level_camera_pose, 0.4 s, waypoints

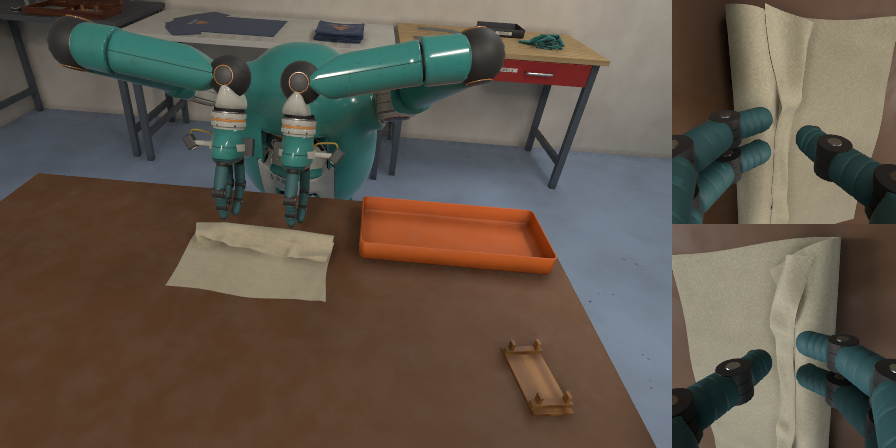R -178 460 720, -4 95 -31, 10 31 95, 15, tips 0 -16 146, 12 16 147, -12 15 147. L -55 461 707, -4 95 -31, -10 -31 -94, 15, tips 0 16 146, 12 -15 146, -12 -16 146. Base. Camera 533, 3 56 83, 100 -5 0
R456615430496595469510531595015t500500500i500500500m500500500 L486615427496595469490469406015t500500500i500500500m500500500 B500500500

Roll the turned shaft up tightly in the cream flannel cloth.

R456616435494587452509549587014m500500501 L487616431495587451490451413015t500501500
